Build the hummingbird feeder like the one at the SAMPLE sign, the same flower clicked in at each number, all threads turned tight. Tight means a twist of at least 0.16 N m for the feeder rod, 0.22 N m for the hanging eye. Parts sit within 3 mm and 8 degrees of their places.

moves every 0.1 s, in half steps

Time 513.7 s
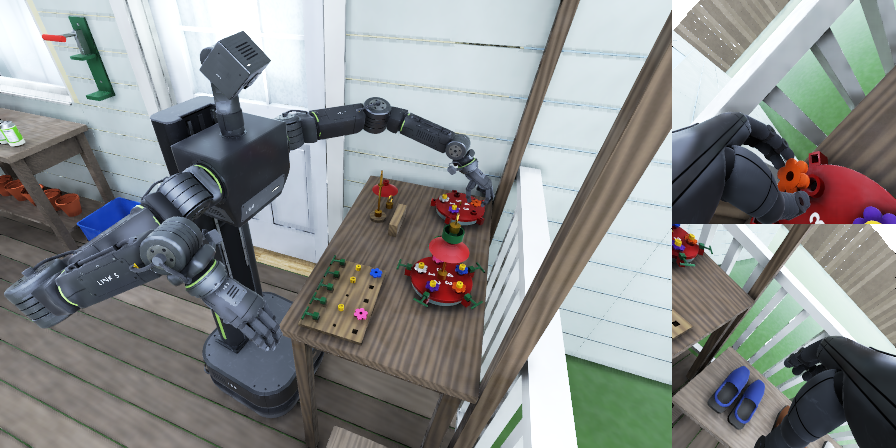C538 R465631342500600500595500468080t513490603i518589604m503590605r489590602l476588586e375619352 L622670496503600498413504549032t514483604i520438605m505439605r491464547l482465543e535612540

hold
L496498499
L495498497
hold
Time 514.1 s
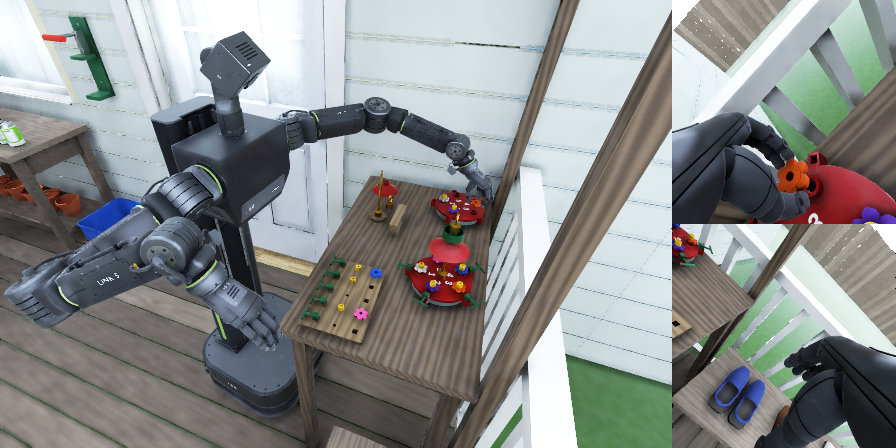C538 R465631342500600500595500468080t513490603i518589604m503590605r489590602l476588586e375619352 L621670495503600498413504549032t513483604i520438605m505439605r491464547l482465543e534612540

hold
hold
L500512502
L500526502
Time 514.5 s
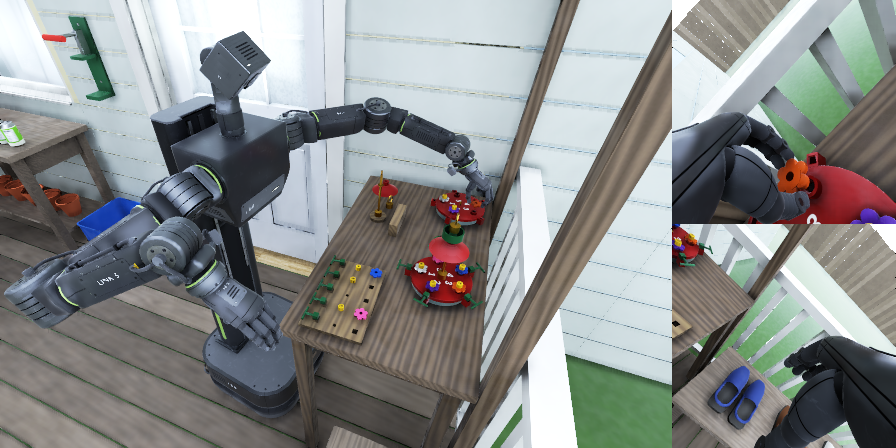C538 R465631342500600500595500468080t513490603i518589604m503590605r489590602l476588586e375619352 L622672495503600498413504549032t513483604i520438605m505439605r491464547l482465543e535612540

L500530502
L500522500
L498516500
L498510500
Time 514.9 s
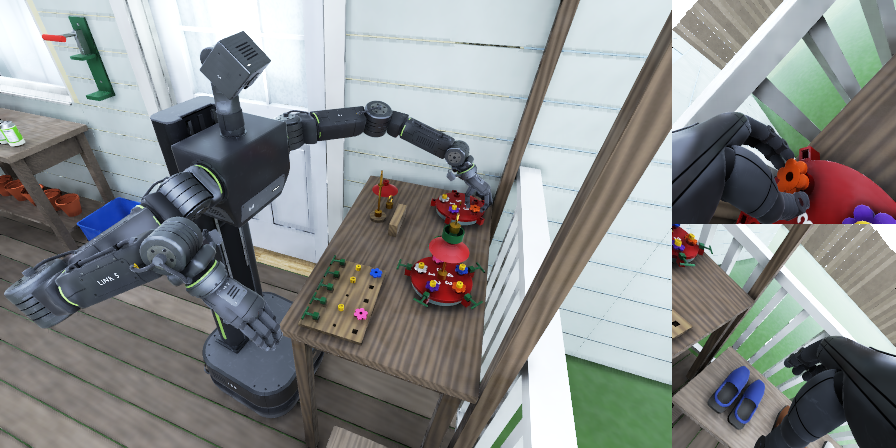C538 R465631342500600500595500468080t513490603i518589604m503590605r489590602l476588586e375619352 L622676495503600498413504549031t513483604i520439605m505439605r491464547l482465543e535614539

L498508500
Lt500492499m500504499
L499502502t500490499i500505499
L499500502t500489498m500504499
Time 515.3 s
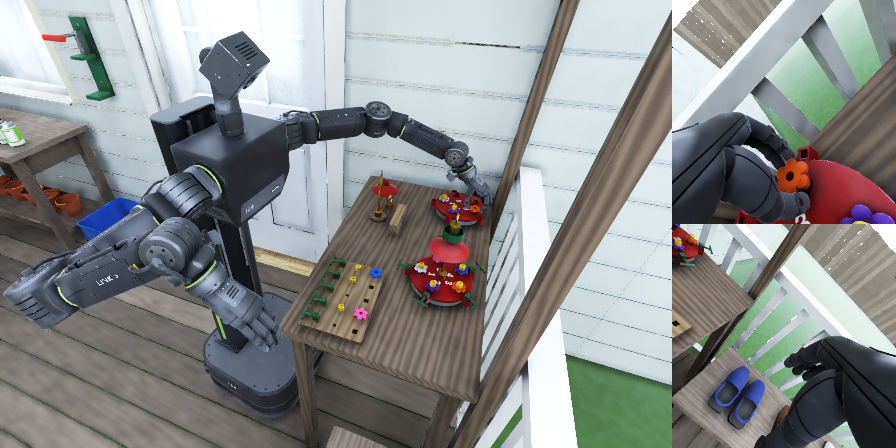C538 R465631342500600500595500468080t513490603i518589604m503590605r489590602l476588586e375619352 L622676495503600498413504549031t513483605i520439605m506439605r491464547l482465543e535615538

hold
Li499505499
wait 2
Lt500495499i500503499m500502499
Lt500499500i501500500m500501500
Lt500501500i500499500m500499500
Lt500501500i500498500m500498500
Lt500502500i500498500m500497500
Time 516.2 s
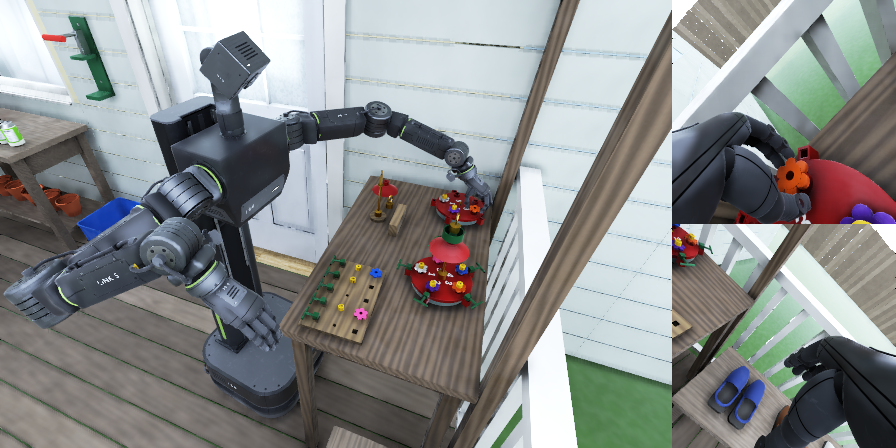C538 R465631342500600500595500468080t513490603i518589604m503590605r489590602l476588586e375619352 L622676495503600498413504549034t513484605i520437605m506438605r491464547l482465543e535615539

Lt500503500i500497500m500497500
Lt500505500i500495500m500495500r500500501l500500502
Lr501503503l500501503
Lr500502505l501503504
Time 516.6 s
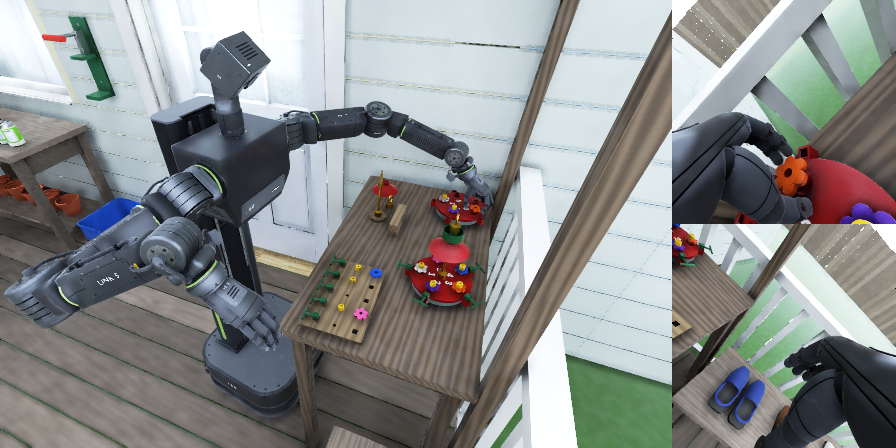C538 R465631342500600500595500468080t513490603i518589604m503590605r489590602l476588586e375619352 L622676495503600498413504549043t513488605i520432605m506433605r491465549l482465544e535615539

Lr500501503l501501504
Lr500500502l500500503
Lr500500502l500500502
Lt499500500
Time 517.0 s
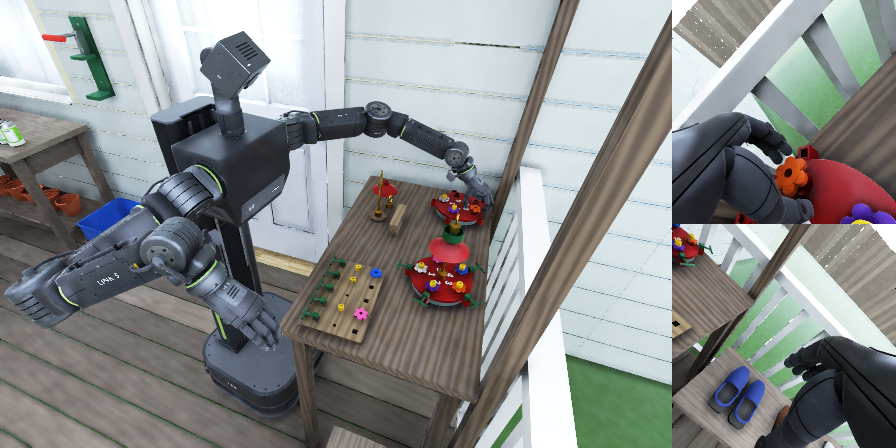C538 R465631342500600500595500468080t513490603i518589604m503590605r489590602l476588586e375619352 L622676495503600498413504549045t513489605i520432605m506432605r492466553l482467549e535615539

L498496500r500500502l500500501
L498488500r500500502
L498474500
L498470499
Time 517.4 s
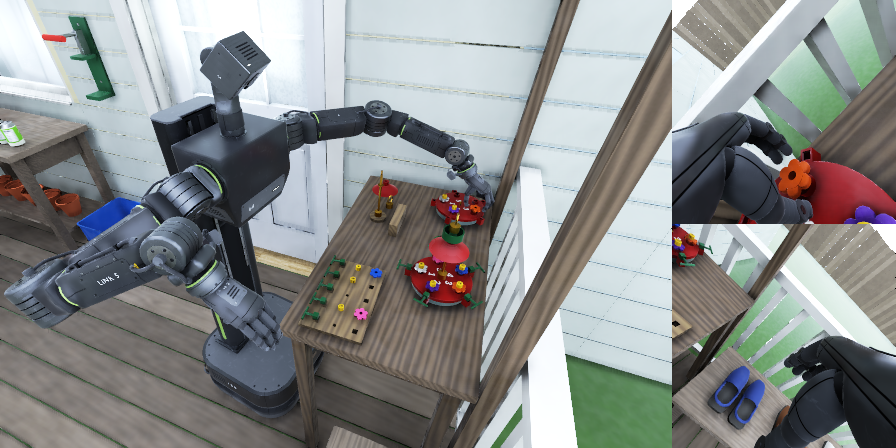C538 R465631342500600500595500468080t513490603i518589604m503590605r489590602l476588586e375619352 L622674495503600498413504549045t512489605i520432605m506432605r492466555l482467550e535614539

hold
hold
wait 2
L499498502
Lt500497500i500503500m500502500
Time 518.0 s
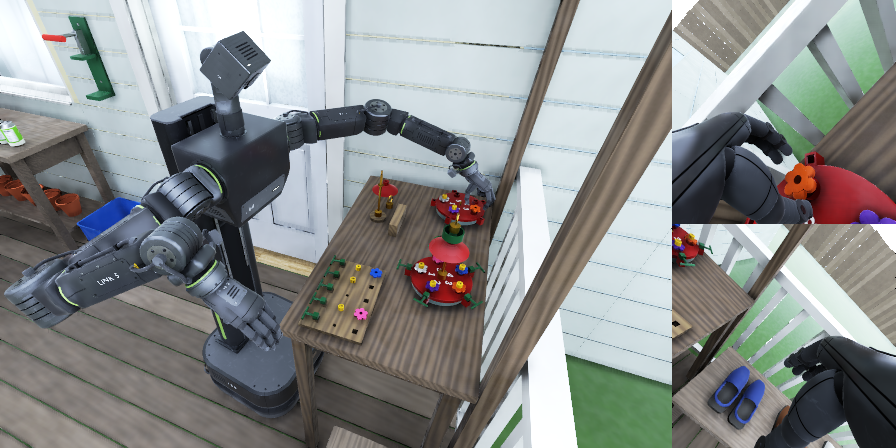C538 R465631342500600500595500468080t513490603i518589604m503590605r489590602l476588586e375619352 L622672495503600498413504549045t512489605i520432605m506432605r492466555l482467550e535613539

Lt500492500i500509500m500508500
Lt500488500i500512500m500512500
Lt500489500i500512500m500512500
Lt500498500i499502500m500501500
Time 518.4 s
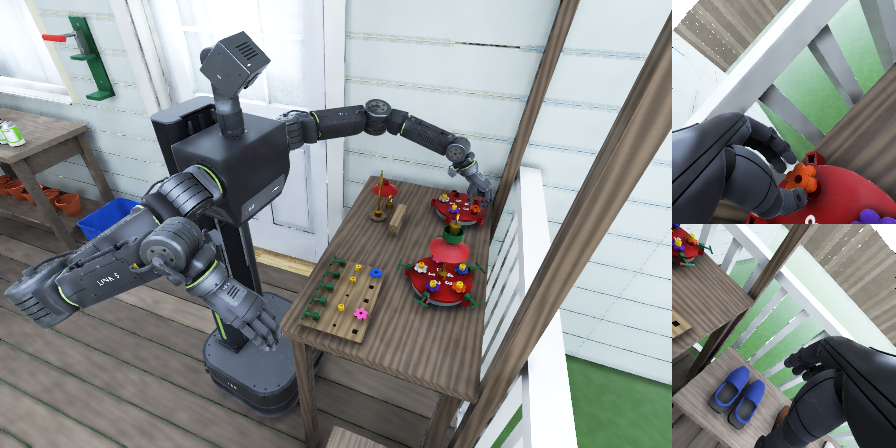C538 R465631342500600500595500468080t513490603i518589604m503590605r489590602l476588586e375619352 L622672495503600498413504549021t512478605i520445605m506445605r492466555l482467550e535613539

Lt501486496i499507498m499506498r500500499l501500499
Lt500497500i500503500m500504500r500500501l501500500
Lt500498500r500500501
Lt501493498i499504499m500503499r500500499
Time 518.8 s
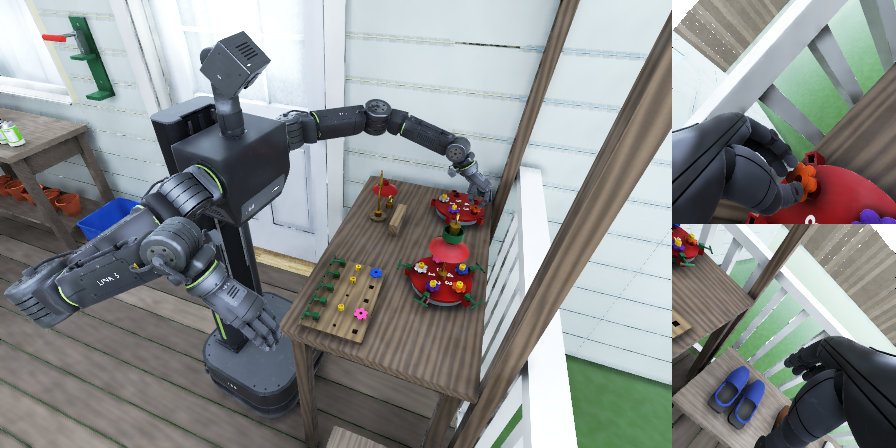C538 R465631342500600500595500468080t513490603i518589604m503590605r489590602l476588586e375619352 L622672495503600498413504549012t513473604i520448605m506448605r492467556l482467550e535613539

Lt500501500i500501500m500500501r500499500
Lt501494498i499503499m500503499r500500499
Lt501488496i499507498m499507497r500500498l500500498
Lt500504502i500498501m500499501r500500501l500500501
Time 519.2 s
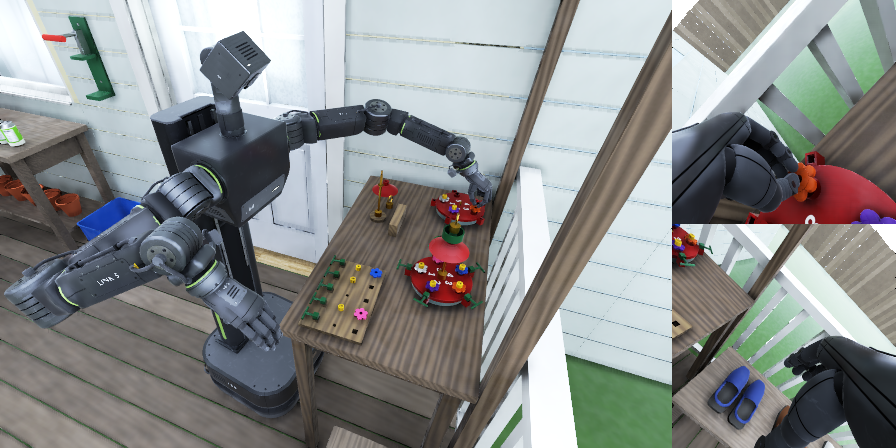C538 R465631342500600500595500468080t513490603i518589604m503590605r489590602l476588586e375619352 L622672495503600498413504549000t514463601i519454604m505453603r492466554l482467549e535613539

L499500502t499508503m500496502r500500501l500500501
hold
L499506502e506500490
L498512500
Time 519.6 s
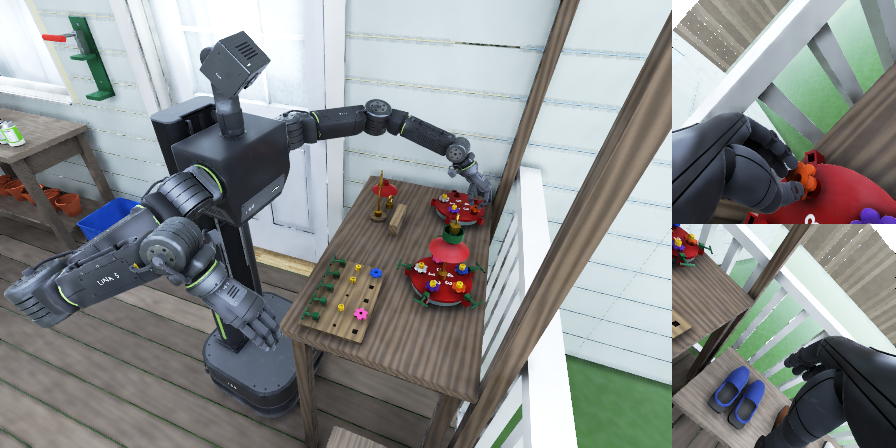C538 R465631342500600500595500468080t513490603i518589604m503590605r489590602l476588586e375619352 L622673495503600498413503549012t513473605i520448606m505448605r492466555l482467550e535613539

L498516500
L496520501
L498524500502502501500
L498528500i501500500
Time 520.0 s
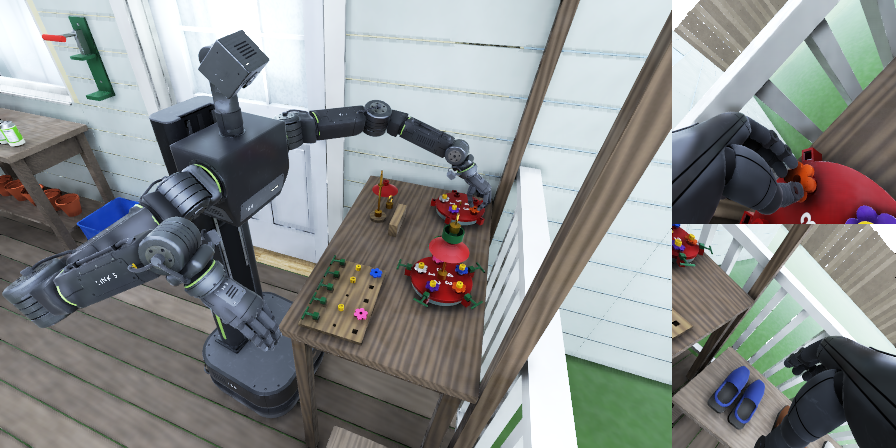C538 R464631342500600500595500468080t513490603i518589604m503590605r489590602l476588586e375619352 L622675495503600498413503549012t512473604i519448606m505448605r492466555l482467550e535614538

L498526500
Lt501501500
Lm500499500
hold
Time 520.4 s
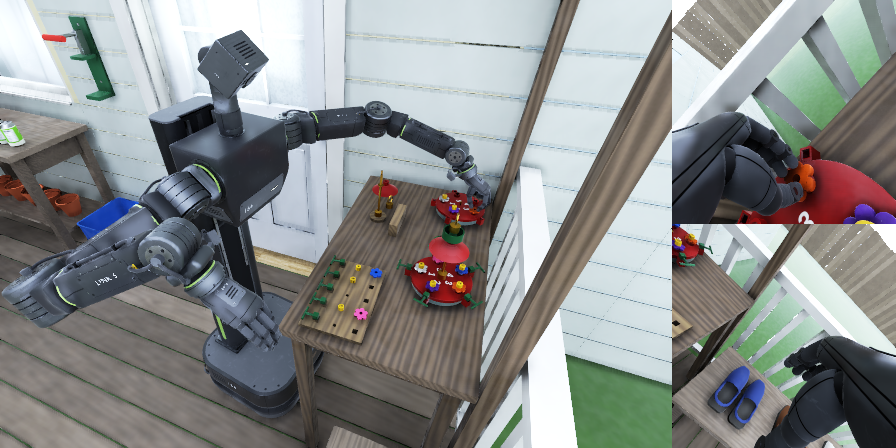C538 R464631342500600500595500468080t513490603i518589604m503590605r489590602l476588586e375619352 L622675495503600499413503549012t512473604i520448605m505448605r492466555l482467550e536615537

hold
L498506500t501505501i500496500m500496501
L498496500t502512500i500489499m500491500
L500494500t502520500i501482499m500484500
L498492500t502521500i500487500m500484500
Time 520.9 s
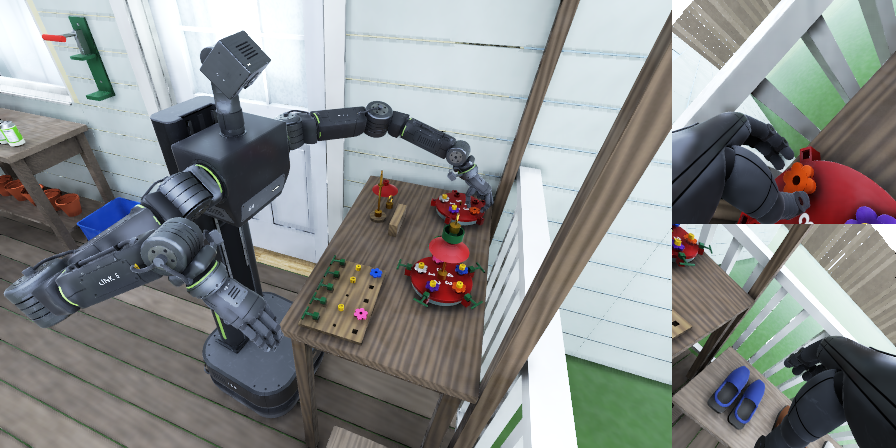C538 R465631342499600500595501468080t513490603i518589604m503590605r489590602l476588586e375619352 L622675495502600499413502549039t514487604i521434605m505436605r492466555l482467550e536614538

Lt500508500i500496500m500493500
Lt499499500m500501500
Lt499495500m500503500
hold
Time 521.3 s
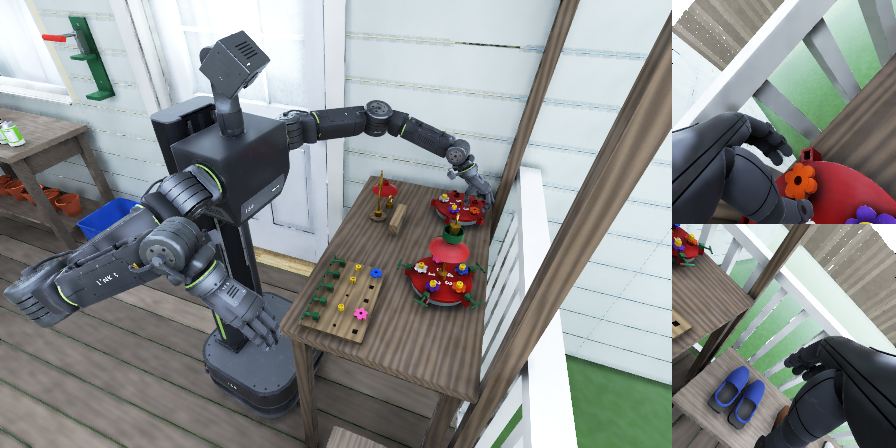C538 R465631342500600500595500468080t513490603i518589604m503590605r489590602l476588586e375619352 L622675495502600499413503549043t513489604i520433605m505433605r492466555l482467550e535614538

L498506500
L498512500
L498516500
L498516500
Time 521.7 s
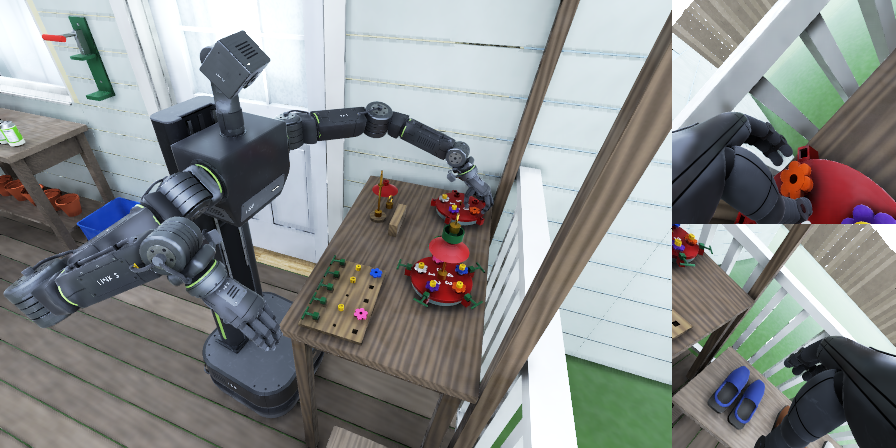C538 R465631342500600500595500468080t513490603i518589604m503590605r489590602l476588586e375619352 L622677495502600499413502549042t513488604i520433605m505434605r492466555l482467550e535615538

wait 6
L499498502
hold
hold
hold
Lt500498500i500502500m500503500
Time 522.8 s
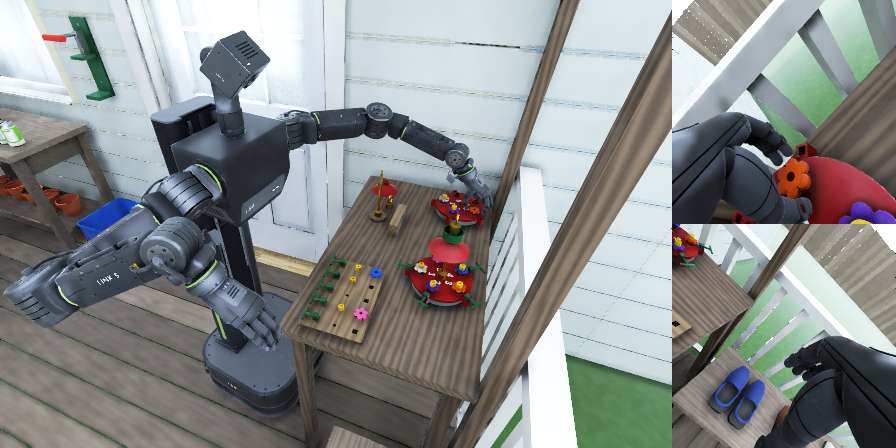C538 R465631342500600500595500468080t513490603i518589604m503590605r489590602l476588586e375619352 L622678495502600499413503549042t513488604i520434605m505434605r492466555l482467550e536616537

Lt500492500i500508500m500505500
Lt500491500i500510500m500505500
Lt500496500i500504500m500505500
Lt500502500i499499500m500505500
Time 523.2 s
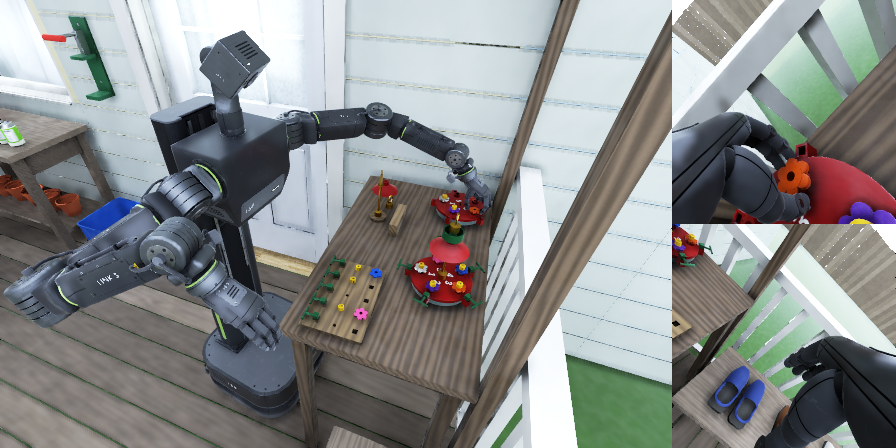C538 R465631342500600500595500468080t513490603i518589604m503590605r489590602l476588586e375619352 L622678495502600499413503549033t513485605i520439605m505440605r492466555l482467550e536616537

Lt500497500i499501500m500501500
Lt500493499i499504500m500501499r500500498l500500498
L496496501t500494499i500503500m500500499
L498494500t500494499m500501499r500500497l500500498
L498494500l500500498
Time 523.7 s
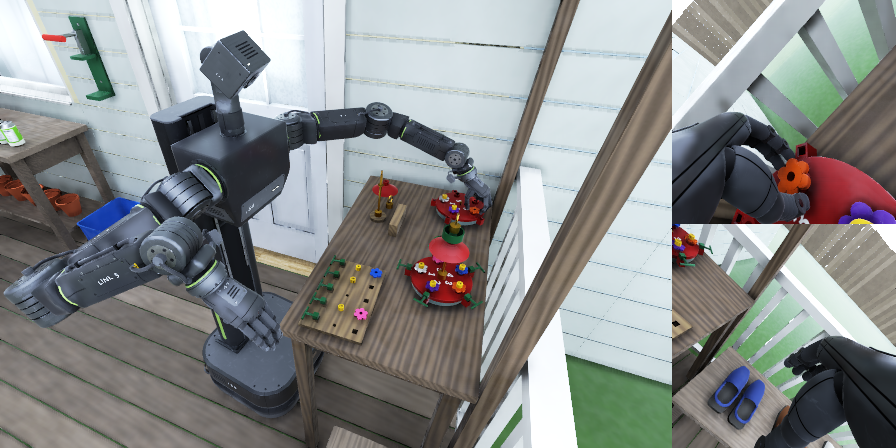C538 R465631342500600500595500468080t513490603i518589604m503590605r489590602l476588586e375619352 L622678495502600499413502549032t513484604i520439606m505440605r492466553l482467548e535615538

L498494500m500502500
Lr500499499
Li499504499r500499499
Lt501494499r500499499l500499499
Lt501495499i500503499
Lt500498500i500501500m500501500l501500500
Lt500501500i500499500m500499500r500501501l500501501
Lt500501500i500498500m500498500
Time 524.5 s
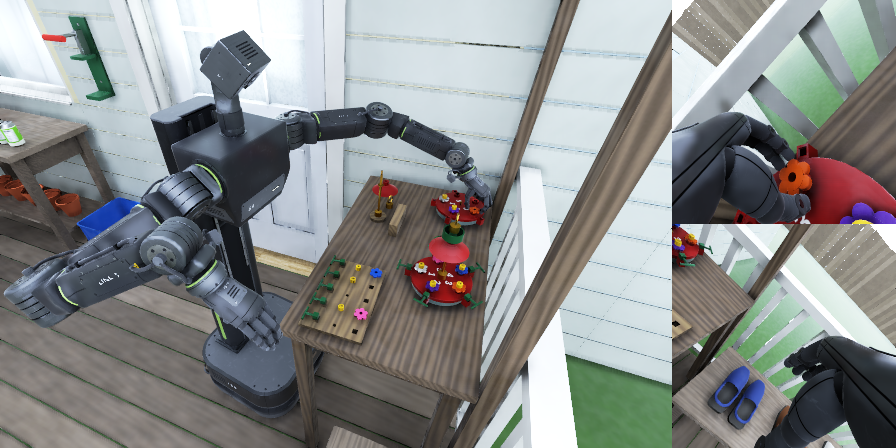C538 R465631342500600500595500468080t513490603i518589604m503590605r489590602l476588586e375619352 L622677495502600499413503549034t513485605i520438605m505439605r492466552l482467547e535615538

Lt500502500i500498500m500497500
Lt500502500i500497500m500497500
L498498500t500503500i500496500m500496500
Lt500501500r500500502l500500501
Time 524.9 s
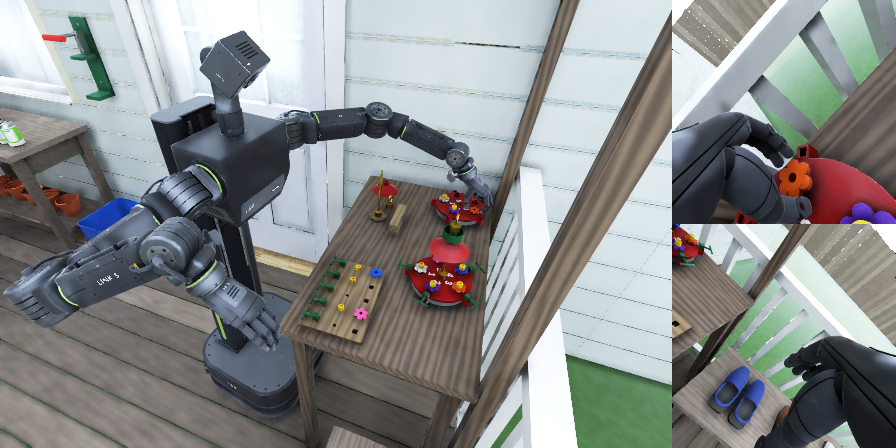C538 R465631342500600500595500468080t513490603i518589604m503590605r489590602l476588586e375619352 L622677495502600499413503549040t513487605i520435605m505435605r492466552l482467547e535615538

hold
Ll501500501
L496494499r500500502l501500502
L484474492
L466452480
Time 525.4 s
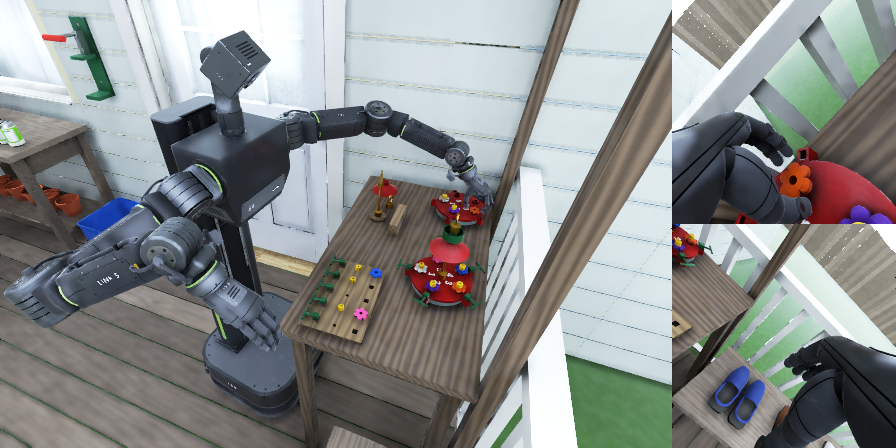C538 R465631342500600500595501468080t513490603i518589604m503590605r489590602l476588586e375619352 L621675494502600499413503549041t513487605i520434605m505434605r492466555l482467549e535614538

L435452460498504499500l500500501e483456539
L408462442e478452543
L390474430498506500500
L385478425500506500500
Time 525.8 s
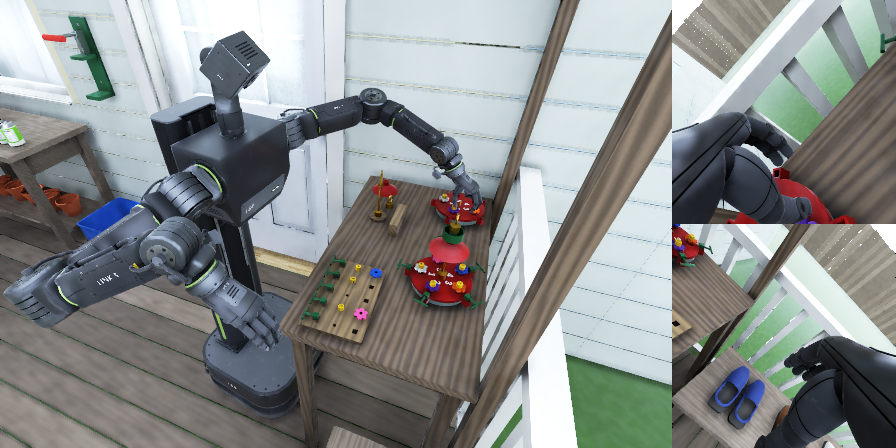C538 R465631342500600500595500468080t513490603i518589604m503590605r489590602l476588586e375619352 L605668484504600498414504551041t513487605i520434605m505434605r492466555l482467550e531606546

L385480425500508502500
L385480425499508502500
L385480425499508502500
L385478425498506500500e502484491
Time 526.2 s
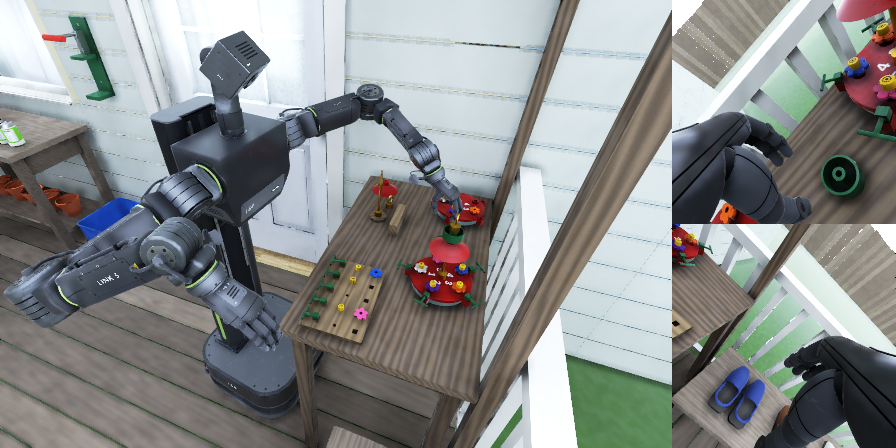C538 R465631342500600500595501468080t513490603i518589604m503590605r489590602l476588586e375619352 L585664470504600498417504555041t513487605i520434605m505434605r492466555l482467550e529604549

L385480425498506500500e506478482
L383482426500506500500e512482472
L382486424500508500500e517482459
L384492423500508502500
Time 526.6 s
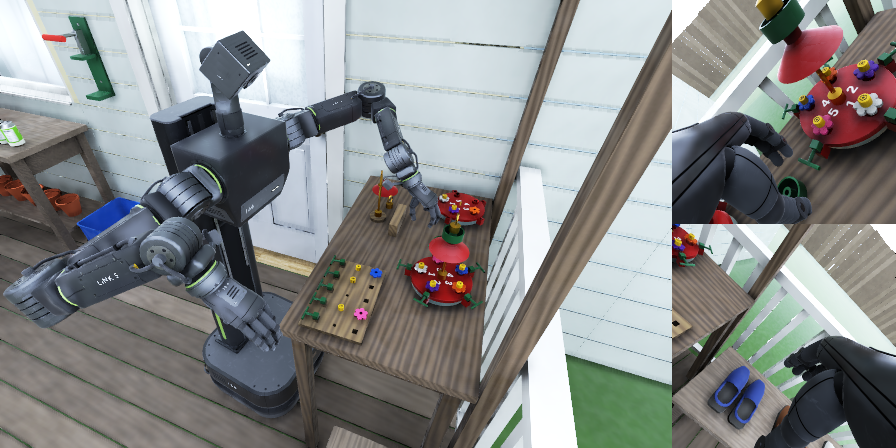C538 R465631342500600500595500468080t513490603i518589604m503590605r489590602l476588586e375619352 L564661456505600498419505558041t513487605i520434605m505434605r492466555l482467550e531600545

L385498425499508502500
L385502425498508500500
L385512427498506500500e526494413
L388522429498506500500e525496401
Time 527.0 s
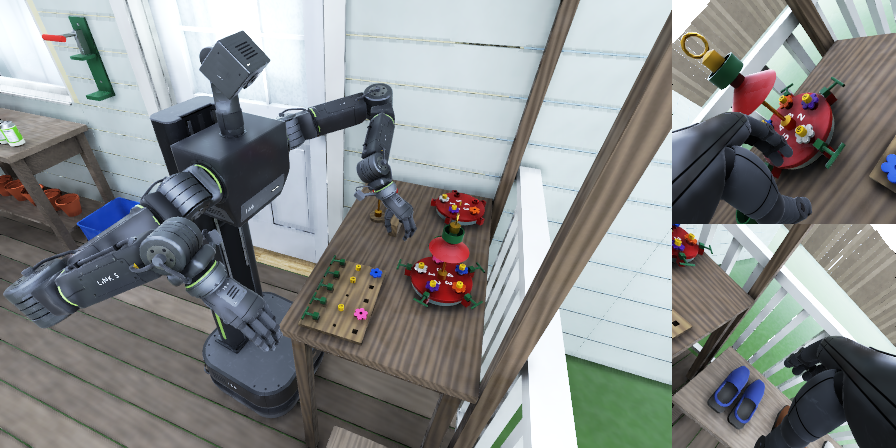C538 R465631342500600500595500468080t513490603i518589604m503590605r489590602l476588586e375619352 L544662442505600497421506561041t513487605i520434605m505434605r492466555l482467550e535598533

L392538430500506500500
L395548431500506500500
L397554433498506500500e511530378
L398554437498508500500e500512372
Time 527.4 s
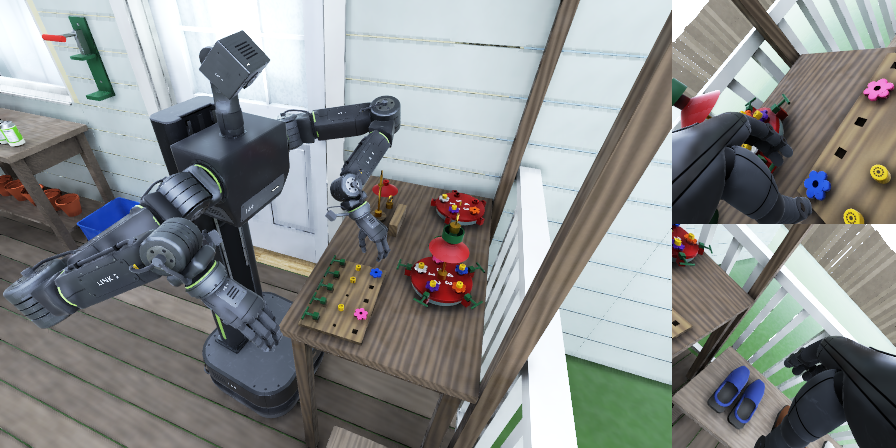C538 R465631342500600500595501468080t513490603i518589604m503590605r489590602l476588586e375619352 L525671429505600497423506564041t513487605i520434605m505434605r492466555l482467550e539601512

L412548445e485490374
L430538458498504500500e480488396
L459522475
hold
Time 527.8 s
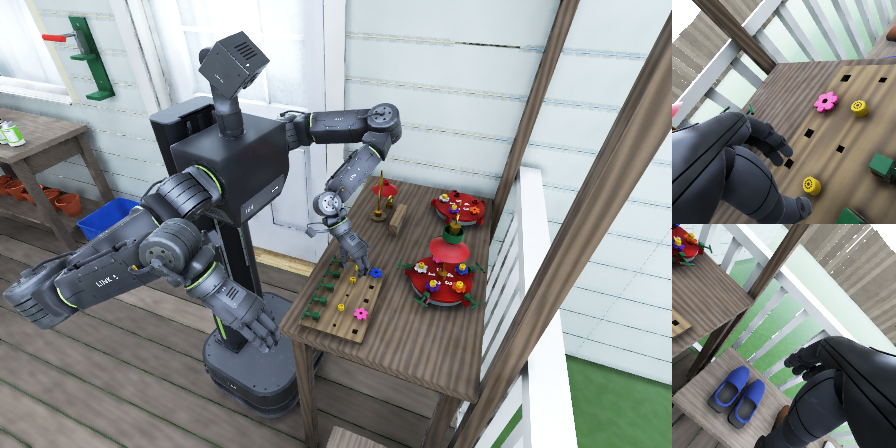C538 R464631342500600500595500468080t513490603i518589604m503590605r489590602l476588586e375619352 L513678422505600496425506566041t513487605i520434605m505434605r492466555l482467550e537600493

L496500501
hold
hold
L498516500t500497500i500503500m500503500
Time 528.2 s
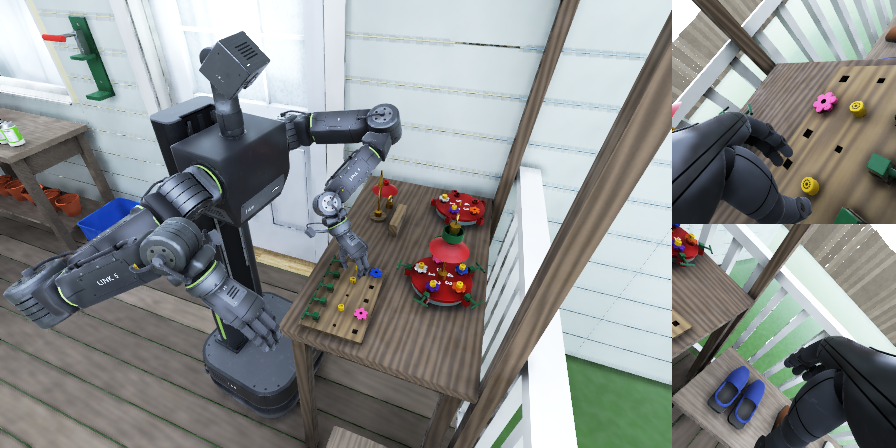C538 R465631342500600500595500468080t513490603i518589604m503590605r489590602l476588586e375619352 L513678422504600496425506566041t513487605i520434605m505434605r492466555l482467550e536601492

L500534500t500495500i500505500m500505500
L500544502t500495500i500505500m500505500
L502540501t500498500i500501500m500501500
L500526502t500494499i500503500m500503499r500500499l500500499
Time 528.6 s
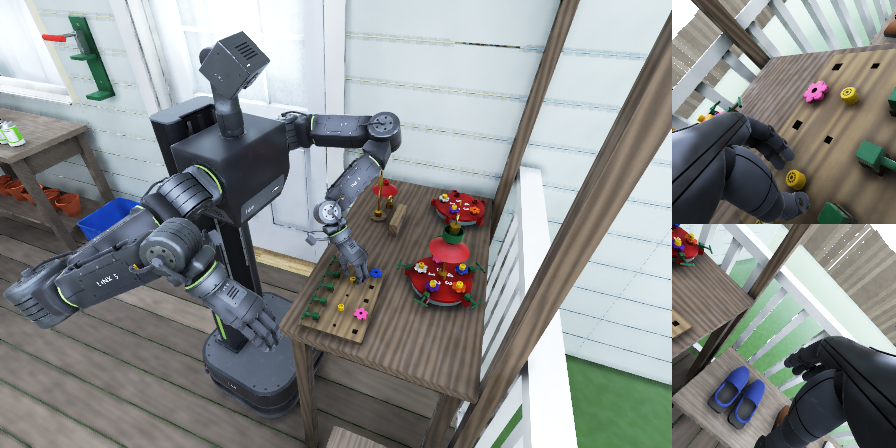C538 R465631342500600500595500468080t513490603i518589604m503590605r489590602l476588586e375619352 L514685422504600496425506566032t513482605i520438605m505439605r492466555l482467550e537606491

Lt500499500i500501500m500501500r499500500l500501500
Lt500495499i500503499m500503499r500500499l500500499
Lt500501500i500501500m500500501r500500501l500500501
hold
Lm500499500
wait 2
L501500504
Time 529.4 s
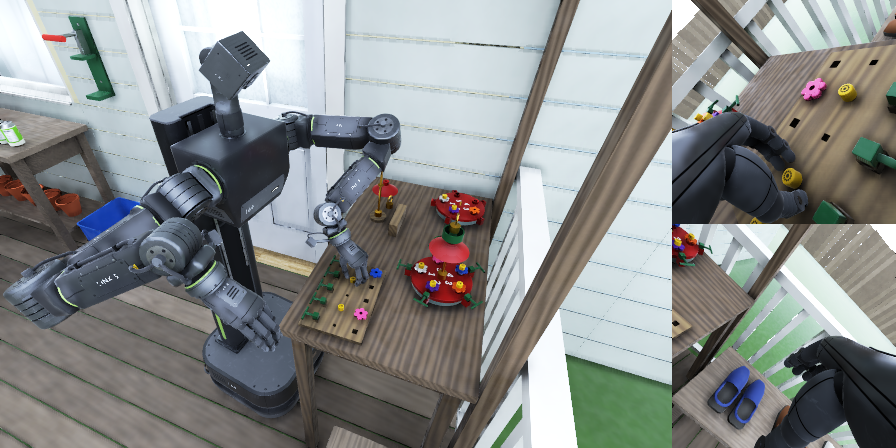C538 R465631342500600500595500468080t513490603i518589604m503590605r489590602l476588586e375619352 L514686422504600496425506566028t513481604i520441605m505440605r492466556l482467551e537607490

hold
hold
hold
L499498502t500498500i500503500m500502500
Lt500492500i500509500m500508500
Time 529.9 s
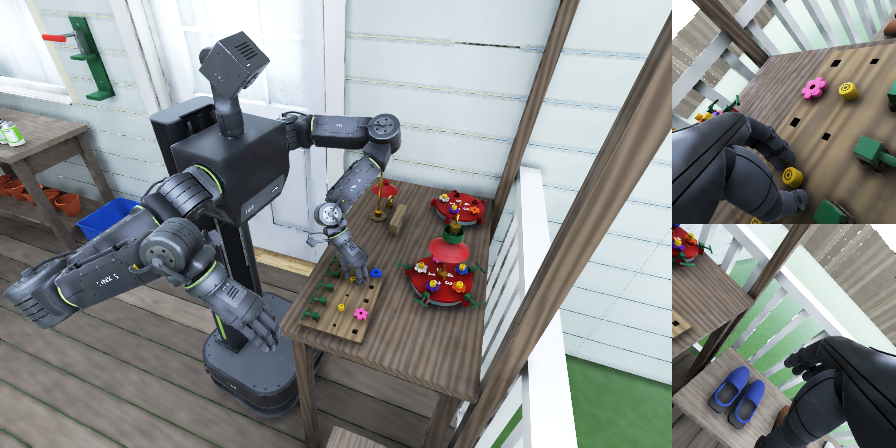C538 R465631342500600500595500468080t513490603i518589604m503590605r489590602l476588586e375619352 L514686422504600496425506566025t513480604i520442605m505441605r492466556l482467551e537607491

Lt500495500i500505500m500505500
Lt500495499i499502499m500502499r500500498l500500499
Lt500500501i500503500m500502500r500500499
Lt500498500i500504500m500504500
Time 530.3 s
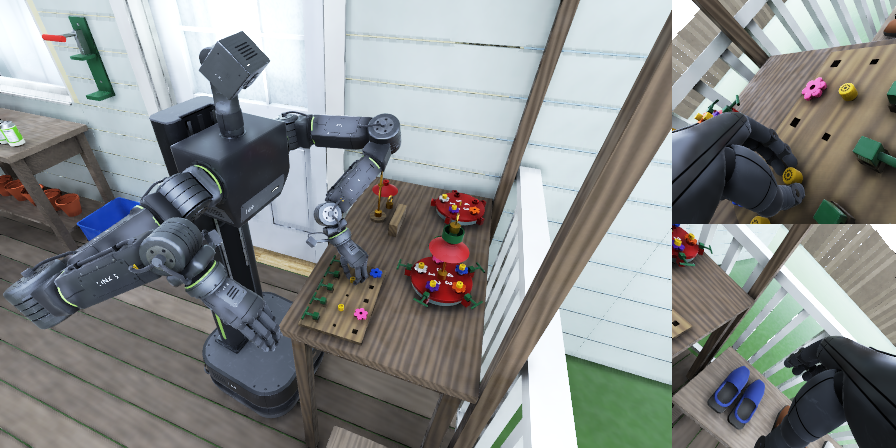C538 R465631342500600500595500468080t513490603i518589604m503590605r489590602l476588586e375619352 L514686422504600496425506566015t513475604i520448605m505446605r492466555l482467550e537607491

Lt500497500r500500501
Lt500497500i500501500m500502500
Lt500496499i500502499r500499500
Lr500500498l501499498
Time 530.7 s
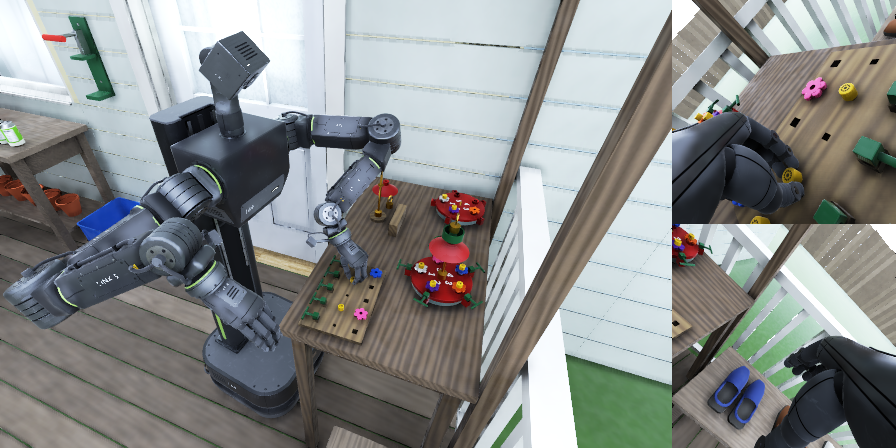C538 R465631342500600500595500468080t513490603i518589604m503590605r489590602l476588586e375619352 L514686422504600496425506566011t513473604i520450605m505449605r492466555l482467550e537607491

L501494504t500496499i499504499m500501499e497490497
L503474505t501496499m500502499r500500497l500500498
L511450510t501495499l500500498
L536434528500498500500t501494498r500500498
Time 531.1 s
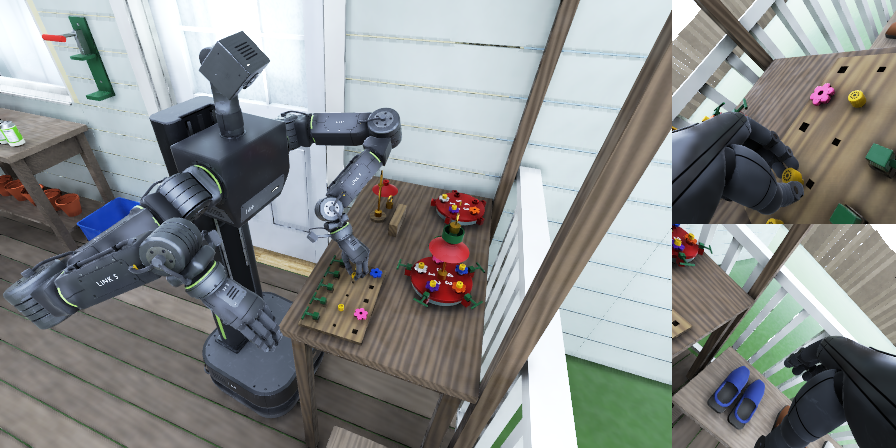C538 R465631342500600500595500468080t513490603i518589604m503590605r489590602l476588586e375619352 L515680423504600496425506566010t513472604i520450605m505449605r492466552l482467547e537604492

L563428546500494500500r500500498l500499498e505442585
L583428560500492500500i500504499e502442607
L590428564500492500500t501493498i499505498m500503499r500499498l500499498e495450614
L592430566500492500500t501492498e487458614
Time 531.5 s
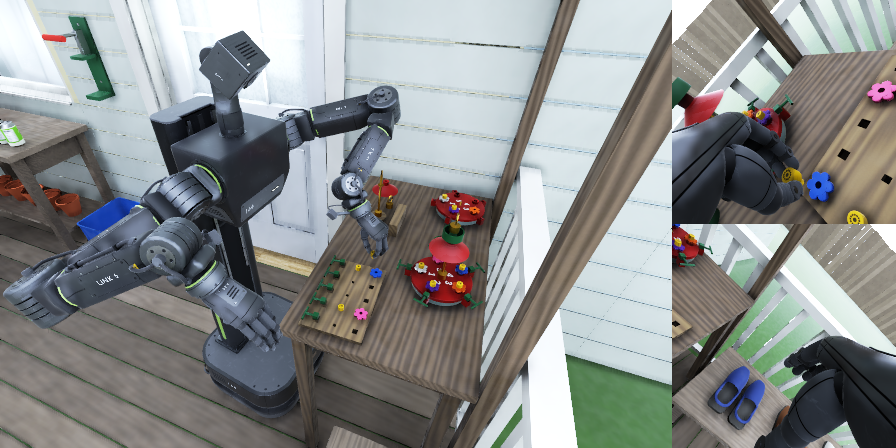C538 R465631342500600500595500468080t513490603i518589604m503590605r489590602l476588586e375619352 L530668433504600496422506562009t513472604i520451605m505450605r492466550l482465545e537594510

L595438567502490500500r500499498l500499498e482466610
L600454570502490500500e480484602
L604472571500490500500r500499498e483514599
L609490576500490500500e486534592
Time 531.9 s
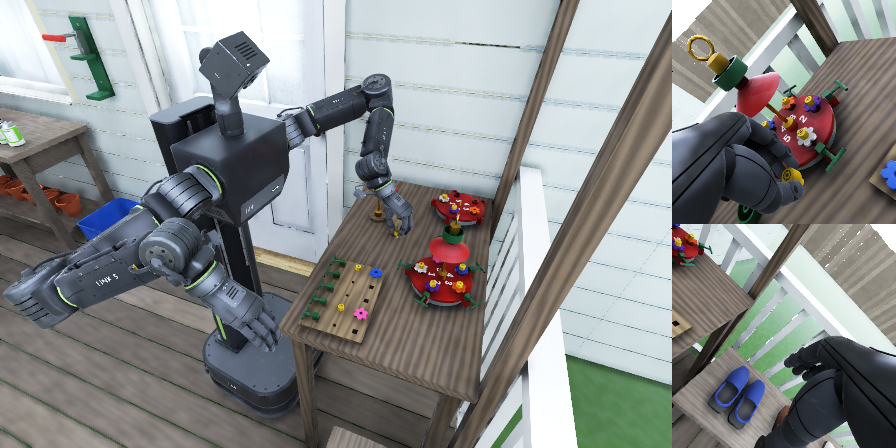C538 R464631342500600500595500468080t513490603i518589604m503590605r489590602l476588586e375619352 L548660445504600496419506558009t513472604i520450605m505450605r492465548l482465543e534591530

L610500578500488498500
L610506578501488498500e486540567
L607506577501490498500e485540557
L607506577500490498500e485532547
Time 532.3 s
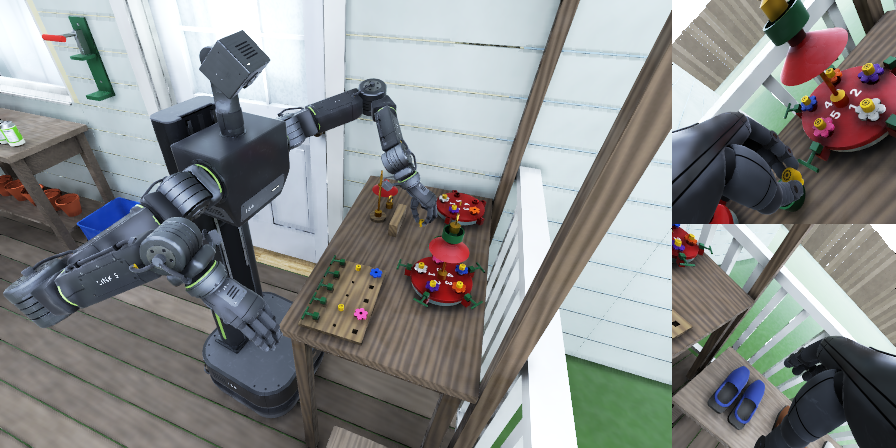C538 R465631342500600500595500468080t513490603i518589604m503590605r489590602l476588586e375619352 L568661459505600497415506552009t513472604i520450605m505450605r492464547l482465543e531598543

L607506577500490498500
L609506576500488500500
L609506576500488500500
L609506574500488498500
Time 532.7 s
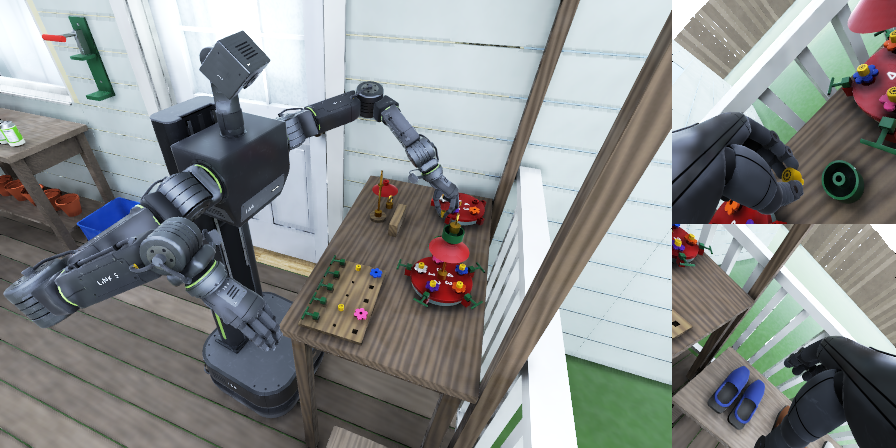C538 R465631342500600500595500468080t513490603i518589604m503590605r489590602l476588586e375619352 L588662472504600497412505547009t513472604i520450605m505450605r492464547l482465543e529601549

L607504575501490498500
L607504575501490498500
L607504575500490498500
L607506575500490498500
